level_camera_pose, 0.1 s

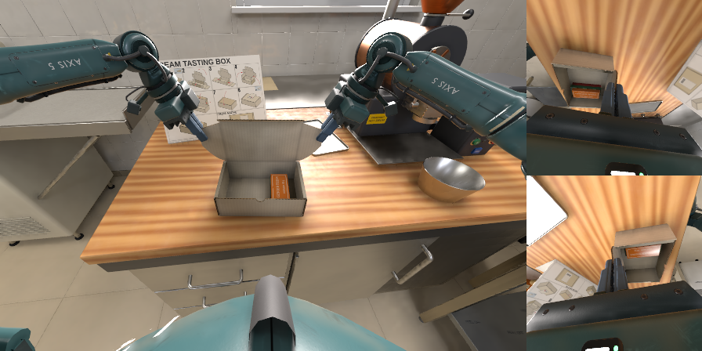R 152 267 445, -38 91 15, -2 15 -99, 2. L -160 268 449, 37 92 14, 0 -16 99, 3. Base. Head 2 42. Camera 438, 0 68 74, 100 0 0
R538567361462591515498515401002 L460567362537592514500484599003 B500500500 E500500

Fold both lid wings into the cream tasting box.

R538567361463591516496515401000 L460567362537592515498484599000
